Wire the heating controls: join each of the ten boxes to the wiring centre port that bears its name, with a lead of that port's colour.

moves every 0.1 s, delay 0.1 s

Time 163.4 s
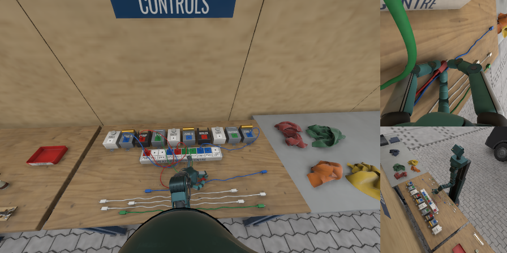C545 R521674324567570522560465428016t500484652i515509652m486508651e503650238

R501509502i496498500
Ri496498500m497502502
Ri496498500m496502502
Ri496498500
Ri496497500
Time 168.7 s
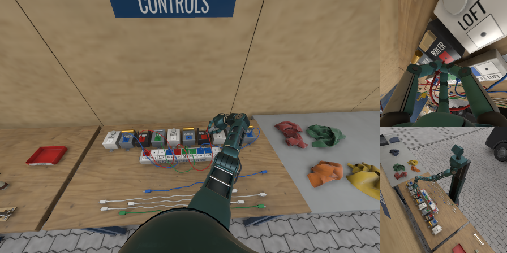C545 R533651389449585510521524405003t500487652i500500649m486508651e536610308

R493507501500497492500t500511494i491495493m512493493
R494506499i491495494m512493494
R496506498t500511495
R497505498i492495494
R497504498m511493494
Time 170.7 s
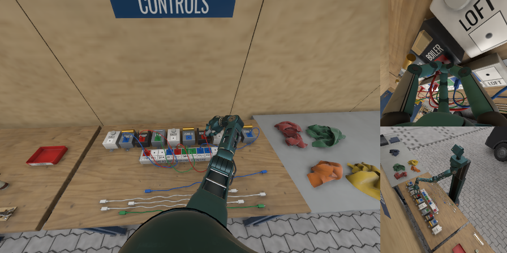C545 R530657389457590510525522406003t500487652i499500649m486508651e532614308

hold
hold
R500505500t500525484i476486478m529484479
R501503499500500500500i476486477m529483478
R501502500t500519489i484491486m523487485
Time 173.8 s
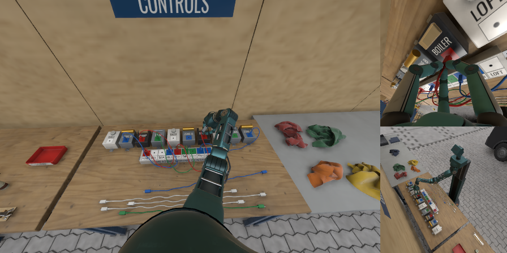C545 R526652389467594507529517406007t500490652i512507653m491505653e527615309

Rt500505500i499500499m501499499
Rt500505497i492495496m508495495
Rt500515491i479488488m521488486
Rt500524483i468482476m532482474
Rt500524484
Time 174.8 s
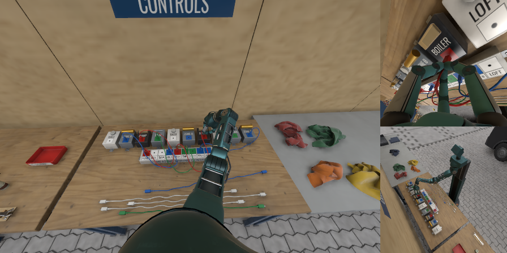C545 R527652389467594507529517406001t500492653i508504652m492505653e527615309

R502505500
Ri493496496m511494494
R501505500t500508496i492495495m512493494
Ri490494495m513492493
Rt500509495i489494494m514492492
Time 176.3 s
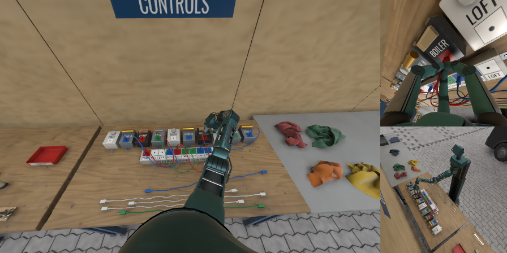C545 R528653390466594508529518406001t500492652i508504652m492505653e528615309

Rt500518489i479488484m525485482
Rt500519489i478487484
Rt500520488i477487483m527484480
R501511499i476486482m528484479
R500507499499500500500t500521487i475486481m529483478
R500503500500501500500m528484478
R500501500t500512492i484491488m519489486
R500500500t500497498i500500497m502499496
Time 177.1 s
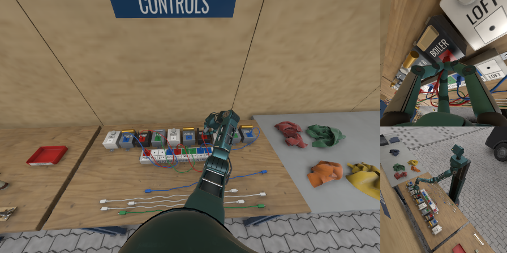C545 R528653390466594509528519406001t500492652i508504652m492505653e528615308

R500499500t500487500i510506500m491505499
R500497500t500486501i512507501m489506500
R501495500i512507502m488507501
R501494499t500496501i505503502m491505502
R502489499m494504501
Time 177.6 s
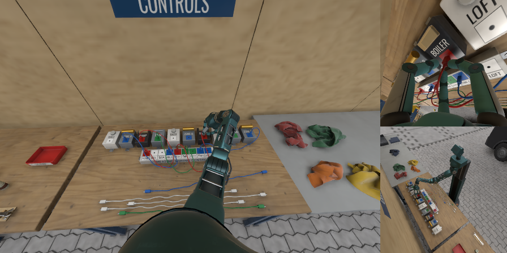C545 R528652389466594508528519406025t500479652i518510652m483510652e528615308

R503483499
R504475499t500501500i499499500
R505470499m499500500
R506466499m501499500
R505468498m502499500
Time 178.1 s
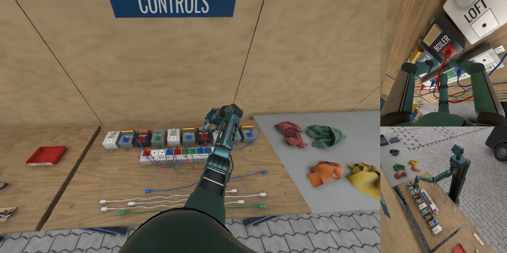C545 R529642389466594509528519406030t500479653i519511653m477513653e529613309

R503480499m503498500
R501493500m503498500
R500500500
hold
hold
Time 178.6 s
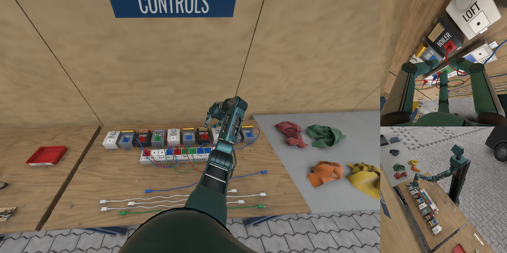C545 R531633388466594509528519406027t500479653i519511653m480511653e531609311

R500498500
R500493500e500492500
R500485500e500485500
R500479500e500479500
R500475499e500477501
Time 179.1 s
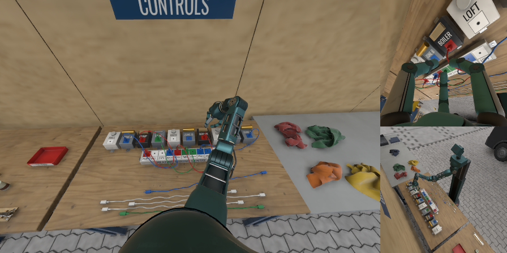C545 R531633388466594508528519406027t500479653i519511653m481511653e531609311

R500472500e500475501
R500473500e500475501
R500477500e500476500
R500477500e500476500
R500477500e500477500
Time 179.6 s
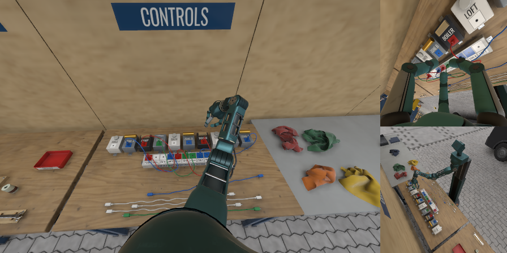C545 R531632388466594509528519406027t500479653i519511653m481511653e531608312

R500477500e500477501
R499477500e500477500
R499477500e500477500
R500478500e500477500
R500478500e500477500
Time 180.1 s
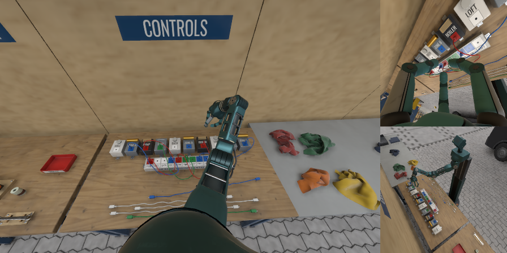C545 R531632388466594509528519406027t500479653i519511653m481511653e531608312

R500477500e500477500
R500480500e500479500
R500487500e499483499
R500495500
hold
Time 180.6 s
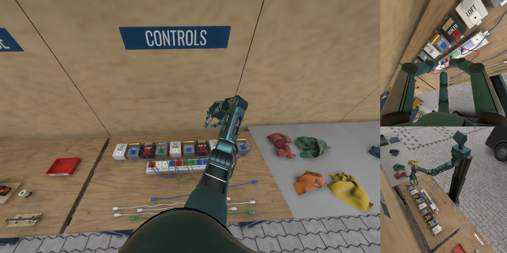C545 R531633388466594509528519406027t500479653i519511653m481511653e531609311

hold
R500499500
hold
R499499498500499500500
R494499492501497499500
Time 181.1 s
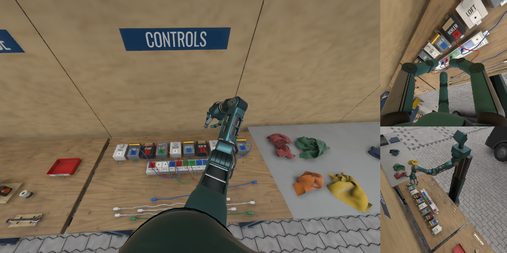C545 R531634388466594508528519406027t500479653i519511653m481511653e531609311

R487500484503494497500
R477503474508486493500
R470505467512477490500
R468509464515472488500
R471513465516470487500
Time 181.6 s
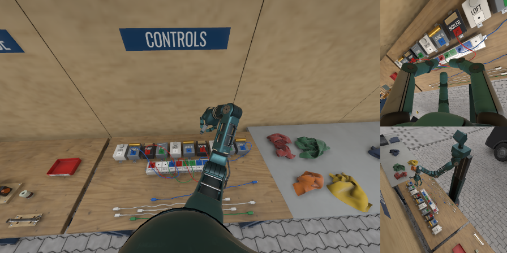C545 R521635377474596514551526418027t500479653i519511653m481511653e526619305

R473517467517470486500
R475519469517470486500
R475522470517470486500
R475523471518470486500
R476525471518470486500
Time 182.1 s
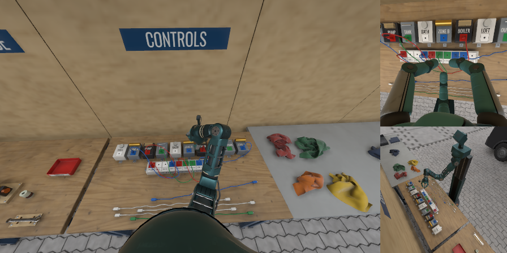C545 R510643363486594531587527459027t500479653i519511653m481511653e517636289

R477526470518471486500
R477526471517471486500
R477526471518470487500
R477527472518470487500
R477528472518470487500
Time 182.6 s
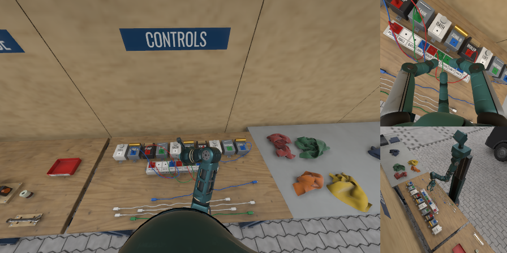C545 R497657347484582555598505521027t500479653i519511653m481511653e509646268

R476527472518470487500
R477527472518470487500
R477527473517470488500
R477527473516469488500
R477527474515468488500
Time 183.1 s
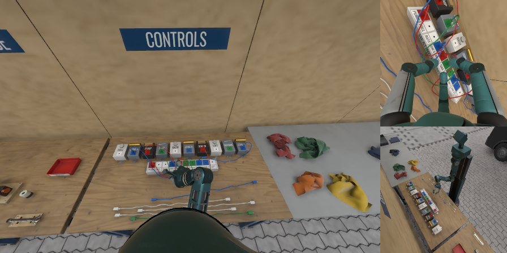C545 R485671333468567567572472563027t500479653i519511653m481511653e502650247

R477527475515467489500
R478527476514467490500
R479527476512466491500
R480527477511465492500
R480527478509464493500
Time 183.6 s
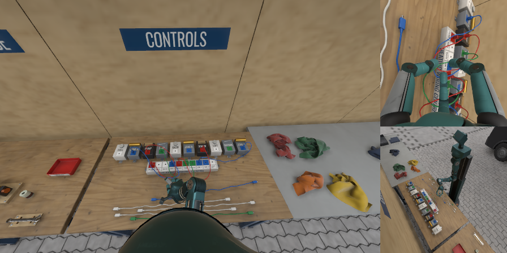C545 R473685320442559556521444580027t500479653i519511653m481511653e501650237

R479528480507464495500
R477529481504464496500
R477529482499469497500
R478527483495477498500
R483519488494487498500
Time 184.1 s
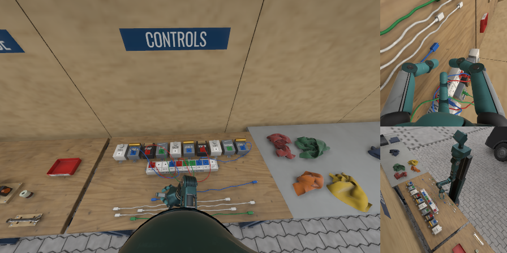C545 R462698309424560524474438574027t500479653i519511653m481511653e502650243

R490510493495494498500
R496503497
hold
R500500499499500500500
hold
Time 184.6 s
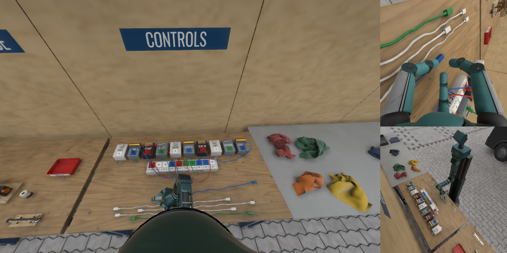C545 R457704305423563510463444574027t500479653i519511653m481511653e501650247

hold
R494504503496501498500
R488508505493501497500
R485510507491501497500
R485511507490500496500
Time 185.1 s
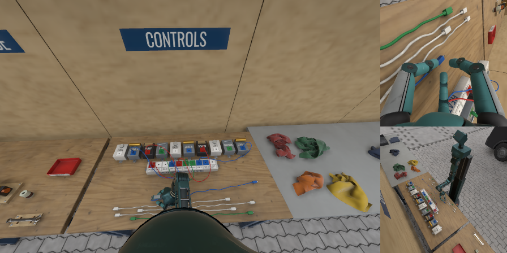C545 R454706306425566506462450578027t500479653i519511653m481511653e501650251

R487513505490498495500
R490515502490497495500
R493513500494497497500
R495510499t500503500i497498500m503498500
R497506499t500505500i495497500m505497500
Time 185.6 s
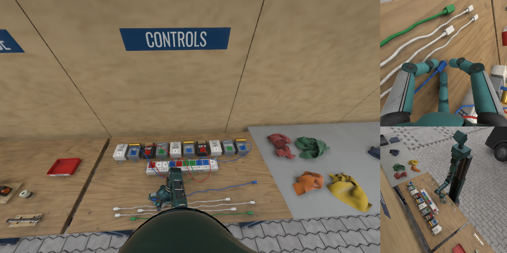C545 R449712307429570494457464583026t500480652i519511653m481511653e497648263

R499505499
R499507500t500500501i497498498m502499499
R499509501t500504498i492495495m507496496
R499509501499501499500t500508496i487492492m513493493
R499507501t500509495i487493492m514492492
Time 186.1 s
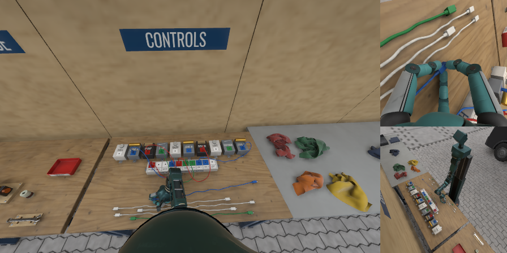C545 R448713308429570493457464583011t500486651i511506650m486508651e496647265

R499500500i492495495
R500492500501501499500
R501485500504502501500i494497497
R504482499508504504500t500507497i499500500m511493494
R506482497510505505500t500505498i503502502m509494496
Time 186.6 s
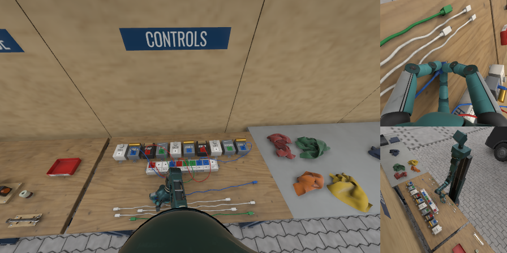C545 R449709307429570497459462583006t500486650i504503646m486508651e498648261

R506484498510505505500
R503489500506504504500t500506497m509494495
Ri500500501m508494495
R500500501500500500500t500503498i502501501m504497497
Rm504497498
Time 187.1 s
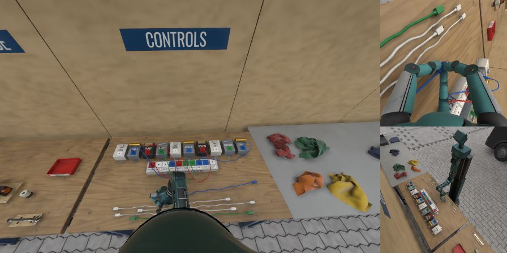C545 R450704307425565509467451580009t500486651i507504648m487508651e500650252

Rt500504498i500500499m506495497
R500500499t500503499i501500501m504496498
Ri500500501m505496497
R503493501504501501500t500506498i498499499m508494496
R507484504510503501500t500506497i497498498m508494496
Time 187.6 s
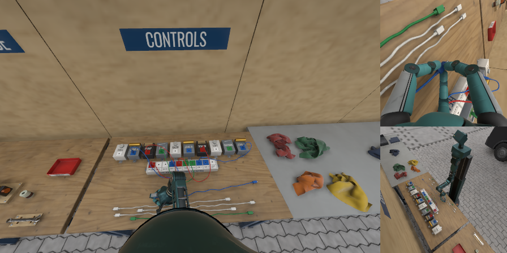C545 R450704307425566509466450580011t500485651i508505649m486508651e500650252

R514474507517502499500t500507497i496498498m509494496
R521466509522501495500t500508497m509493495
R526463511524499491500t500510496i495497498m512491493
R529465514524497487500t500512494i494496496m515490491
R532470517523496483500t500514493i492495495m517488489
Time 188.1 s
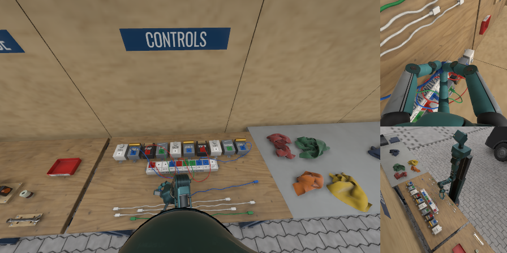C545 R460689313430564532462429560007t500486651i505503648m487508651e502650241

R535474519521496480500t500515492i491495494m519487487
R539479520518497478500t500517490i490494493m521486485
R542482521515497476500i492495494m521485485
R544486523511497474500m521485485
R545489524507497473500i493495495m521485484
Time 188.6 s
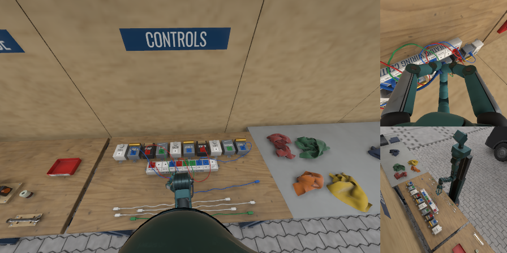C545 R480677323453573550432434533005t500487651i503502646m487507651e502650239

R545490525504498472500m521485484
R545491525501499471500m521485484
R544492526499499470500i494496496m521484484
R543495526497499470500i494496496m521484484
R542500527496500471500i494496496m521484484
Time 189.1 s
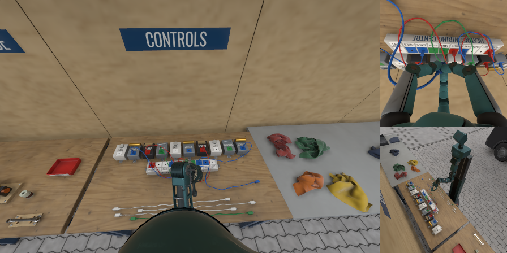C545 R504672335491585552408473527005t500487651i503502646m487507651e501650251

R540506529495500471500m521484484
R537514530493499473500i494496497m521483484
R532523531493498475500t499517490i494496497m521483484
R525532530494498481500t499517490i495496497m521483484
R517538528496499487500t499517490i495496497m521483484
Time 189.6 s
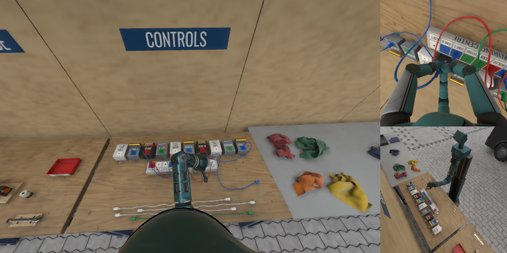C545 R524679350530585543405520525005t500487651i503502646m487507651e499648264

R510538523498500493500t499517490i495496497m520483484
R505534518t499518490i495496497m520482484
R502524512t499518489i495496497m520482483
R501514507t500517491i489494492m522487486
R500507502t500516492i490494493m521488487
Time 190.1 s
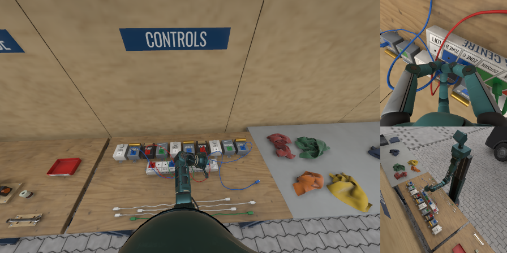C545 R529693359537583541408529525005t500487651i503502646m487507651e498644274

hold
Rt500517491i489494492m523487485
Rt500514493i493496495m518489489
Rt500512494i495497497m516491491
R500500501
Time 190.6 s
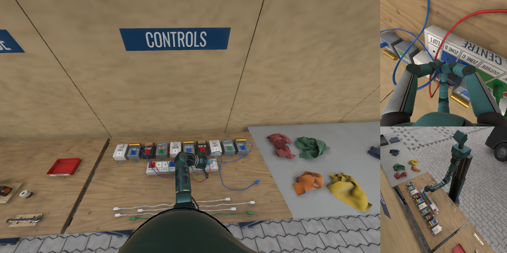C545 R529695360537583541407529525005t500486652i503502646m487508652e498644275

hold
hold
hold
R500505501500499499500
R500510502
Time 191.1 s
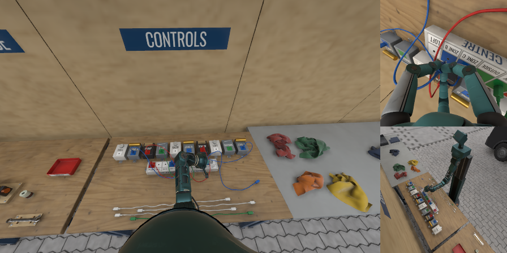C545 R529695360537583541407529525005t500486652i503502647m487508652e498644275

R500511504500499499500
R500508505t500514493i493496496m518490489
R500506505t500515492i491495494m520488487
R501505505t500517490i489494492m522487485
R501504505t500516492i491495494m521488487
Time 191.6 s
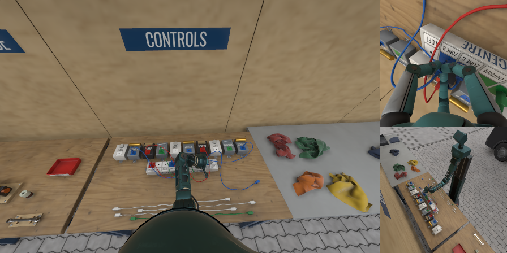C545 R529699362537583542407530523005t500486652i503501647m487508652e498643278

R501503505t500513494i494497497m517490491
R500503504m517490490
R500504502t500514493i493496496m518489489
R500505501t500516491i490494493m521488486
R500507501t500518490i488493492m523487485
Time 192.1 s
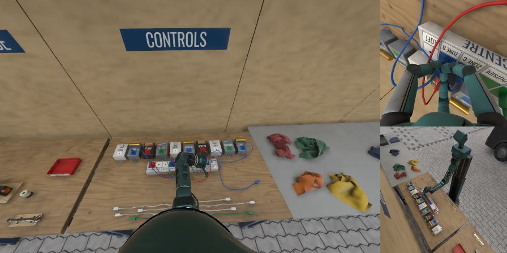C545 R529700364537583542408530524005t500486652i502501647m487508652e498642280

Rt500519490i488493491m524486484
hold
hold
R501506501497500503500t500526483i480488483m532481474
R501507500495500505500t500527482i478487481m534480472
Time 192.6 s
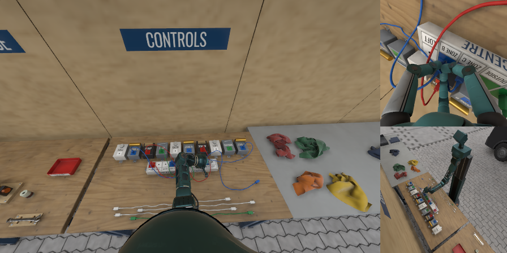C545 R529701364537583542407530524004t500487652i502501646m487507652e498642281

R501508500494500506500t500528482
R500509500494500505500m534480471
R501510501
R501512501
R501512501498500501500
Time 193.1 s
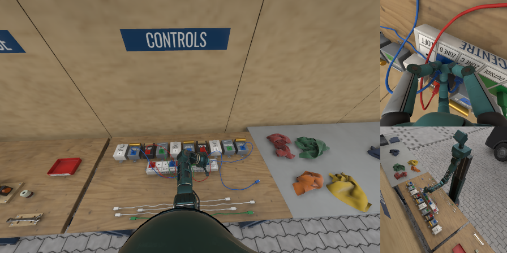C545 R529702364532588537406525522003t500487652i501501646m487507652e499641283

R501511501
R501512501
hold
hold
R500507500499500500500
R500503500500499500500t500527482m534481472
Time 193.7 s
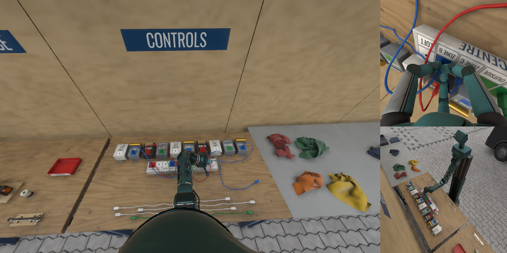C545 R529703365532588537406525522003t500487652i501501646m487507652e499641285

R500501500t500519488i487493489m526485481
R500500500t500504496i503502500m509495494
R500499500t500493501i516509506m496502500
R500498500t500492501i519511507m494504501
R500496499t500492501i516509506m493504501
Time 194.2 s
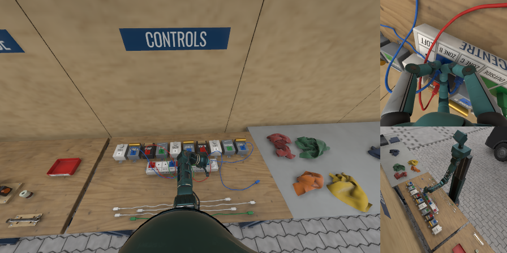C545 R529702363531587537405525521005t500486651i502501646m487508652e499641281

R500495499i507504502
R498491498t500499500i501501500m496502500
R497485498t500501500
R496477496
R495471495
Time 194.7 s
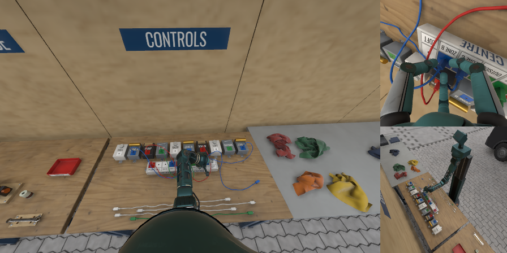C545 R528698362531588537405525521029t500478652i519511652m480512652e499642280

R494467493m502499500
R497466492501502500500
R510468490505507503500
R524473488510513506500
R531480487515520510500
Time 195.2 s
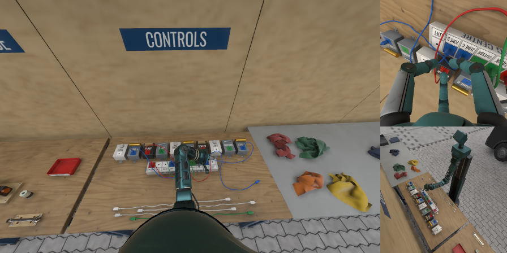C545 R528682359531587538406523525027t500478652i519511652m481511652e499644276

R530485488518525512500
R527491489519527513500
R526495489520527513500
R526498489520527514500
R526499489519528514500
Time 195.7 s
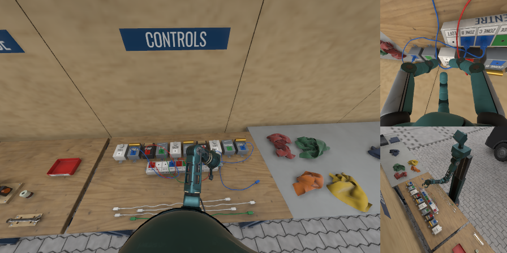C545 R542675353532580551424490564027t500478652i519511652m481511652e504645272

R525501489519528514500
R525503490519528513500
R525504490518527513500
R525505490518527514500
R525506489519528514500
